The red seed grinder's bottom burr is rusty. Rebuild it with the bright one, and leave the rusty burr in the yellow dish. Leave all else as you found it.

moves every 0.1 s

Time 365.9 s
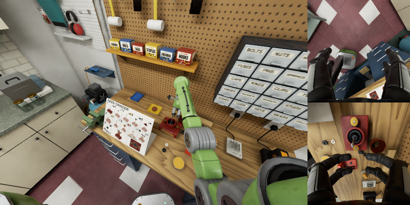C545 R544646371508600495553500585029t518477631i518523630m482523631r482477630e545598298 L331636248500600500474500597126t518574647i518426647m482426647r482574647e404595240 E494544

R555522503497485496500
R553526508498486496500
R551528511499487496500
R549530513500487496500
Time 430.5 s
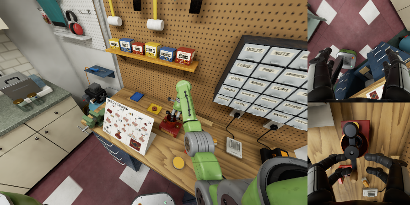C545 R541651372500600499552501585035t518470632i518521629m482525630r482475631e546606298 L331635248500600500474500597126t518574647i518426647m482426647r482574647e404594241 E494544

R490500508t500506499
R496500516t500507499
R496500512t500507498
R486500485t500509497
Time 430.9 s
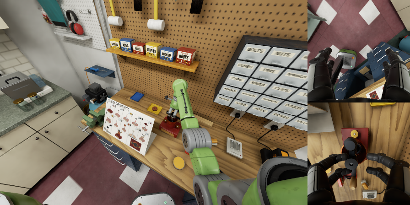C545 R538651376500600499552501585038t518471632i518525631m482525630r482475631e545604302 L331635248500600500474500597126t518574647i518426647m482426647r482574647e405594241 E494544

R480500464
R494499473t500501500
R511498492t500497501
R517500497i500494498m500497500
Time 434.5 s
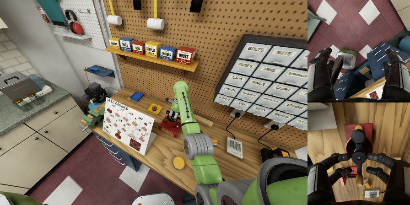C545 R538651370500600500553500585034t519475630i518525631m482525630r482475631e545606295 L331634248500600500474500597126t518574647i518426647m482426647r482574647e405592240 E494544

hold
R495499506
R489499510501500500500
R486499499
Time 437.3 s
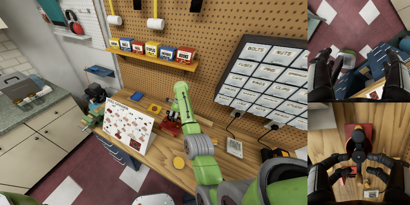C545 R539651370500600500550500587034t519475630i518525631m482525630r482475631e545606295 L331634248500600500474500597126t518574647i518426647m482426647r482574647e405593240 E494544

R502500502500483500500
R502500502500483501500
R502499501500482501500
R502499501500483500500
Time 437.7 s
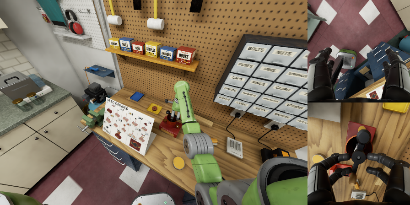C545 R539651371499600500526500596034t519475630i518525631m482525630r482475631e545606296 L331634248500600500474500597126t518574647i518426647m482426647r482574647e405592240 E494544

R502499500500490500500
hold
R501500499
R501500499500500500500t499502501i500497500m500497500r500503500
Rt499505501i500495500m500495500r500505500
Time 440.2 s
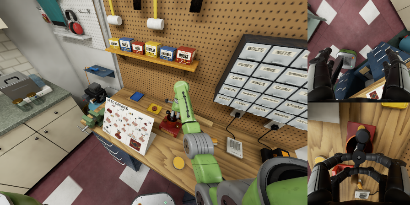C545 R539651370500600499539501592022t520482630i518520630m482505629r482495629e545605295 L331634248500600500474500597126t518574647i518426647m482426647r482574647e404593240 E494544

R499499497501518500500
R499499497500518500500
R499499497500518501500
R499499497500518501500
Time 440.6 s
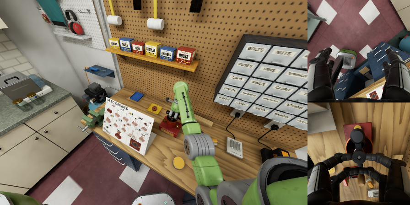C545 R538651369500600500558500582023t520482630i518521630m482505629r482495630e545604294 L331634248500600500474500597126t518574647i518426647m482426647r482574647e405593240 E494544

R499499497500519500500
R499499498500519500500
R500499497500517500500t499512494i501481491m500484490r500516489
R502499496500511500500t499504498i500493497m500494497r500506497
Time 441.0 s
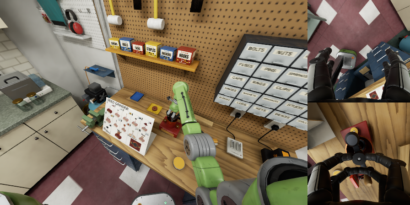C545 R537651369500600500578500562022t519482630i518520630m482505629r482495630e545602292 L331634248500600500474500597126t518574647i518426647m482426647r482574647e405592240 E494544

Rt500499500i500501500m500500501r500500501
Rt500498500m500501500r500499500
Rt500498499i500501499m500502499r500499499
Rt500498500i500501500m500502499r500498499
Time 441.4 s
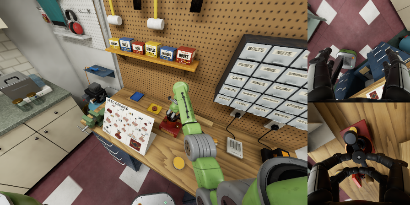C545 R537651368500600500581500559028t519479631i518523631m482507630r482493631e545602293 L331634248500600500474500597126t518574647i518426647m482426647r482574647e405592240 E494544

Rt500495500i500505500m500507500r500493500
Rt500491500i500509500m500516501r500484500
Rt500493500i500506500m500515501r500484500
Rt499499500i500502500m500511500r500489500
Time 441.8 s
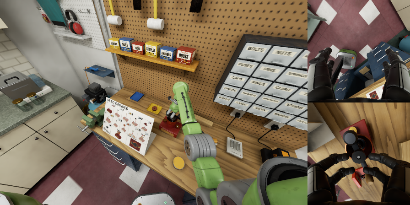C545 R537651368500600500581500559042t519471630i518530631m482520631r482480630e545602293 L331634248500600500474500597126t518574647i518426647m482426647r482574647e405592240 E494544

Rt499503500i500498500m500505500
Rt500504500i500496500
Rt500502500i500496500
hold
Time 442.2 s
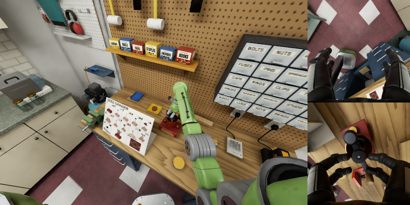C545 R537651368500600500581500559036t519475630i518527631m482525631r482475630e545602293 L331634248500600500474500597126t518574647i518426647m482426647r482574647e405593240 E494544

hold
hold
R501490499
R501479499t500497500i500503500m500504500r500496500
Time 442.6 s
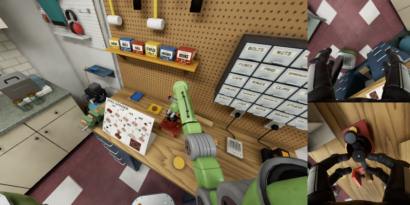C545 R537648368500600500581500559035t518475630i518525631m482525631r482475630e545601293 L331634248500600500474500597126t518574647i518426647m482426647r482574647e405593240 E494544

R501470499t500492502i500508503m500509503r500491503
R503468499t500489507i500514510m500514510r500486510
R509469501t500485515i500516515m500516515r500484515
R517474503t500486513i500514511m500514511r500486511
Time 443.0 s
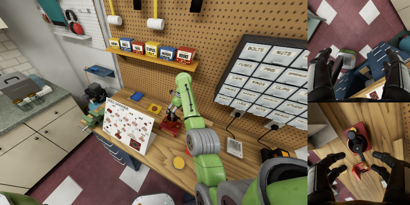C545 R538637369500600500581500559061t518462639i518539641m482539641r482461640e545593294 L331634248500600500474500597126t518574647i518426647m482426647r482574647e405593240 E494544

R530480504i500508506m500509506r500491506
R541486503i500504502m500504502r500496502
R549495497
R551504491t500498499
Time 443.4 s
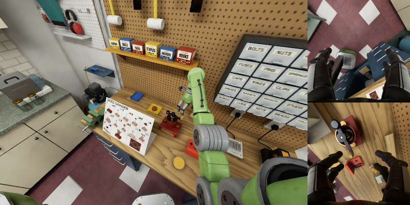C545 R556632369499600500581501559079t518453647i518548647m482548647r482452646e551589295 L331634248500600500474500597126t518574647i518426647m482426647r482574647e405592240 E494544

R550513484t500499500
R546519478t500499500
R540524473
R534528469
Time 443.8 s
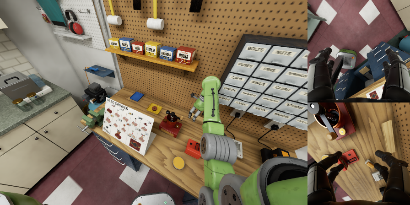C545 R574640361499600500581500559080t518452646i518548647m482548647r482452646e557596289 L331634248500600500474500597126t518574647i518426647m482426647r482574647e404593240 E494544

R528530466
R523530465
R517524470
R510518477
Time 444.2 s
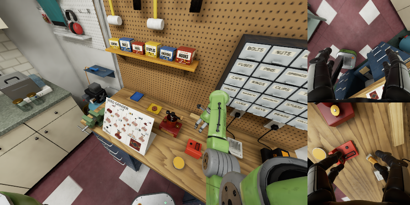C545 R582651349499600501581500559080t518452646i518548647m482548647r482452646e559605277 L331634248500600500474500597126t518574647i518426647m482426647r482574647e404593240 E494544

R505510488
hold
R501500499
hold
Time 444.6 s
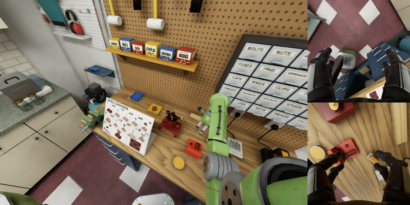C545 R583653346500600500581500559080t518452646i518548647m482548647r482452646e558606275 L331634248500600500474500597126t518574647i518426647m482426647r482574647e404593240 E494544

hold
hold
hold
hold
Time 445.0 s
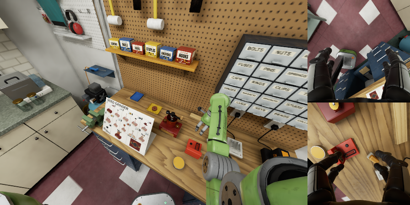C545 R583653346500600500581500559080t518452646i518548647m482548647r482452646e558606275 L331634248500600500474500597126t518574647i518426647m482426647r482574647e404593240 E494544

hold
hold
hold
hold
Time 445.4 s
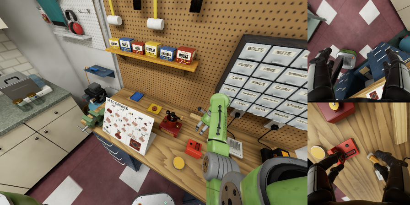C545 R583653346500600500581500559080t518452646i518548647m482548647r482452646e558606275 L331634248500600500474500597126t518574647i518426647m482426647r482574647e404593240 E494544

hold
hold
hold
hold
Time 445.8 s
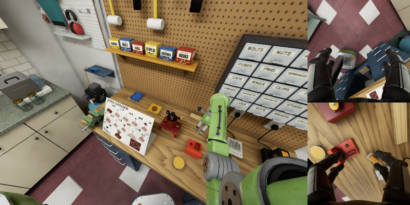C545 R583653346500600500581500559080t518452646i518548647m482548647r482452646e558606275 L331634248500600500474500597126t518574647i518426647m482426647r482574647e404593240 E494544

done
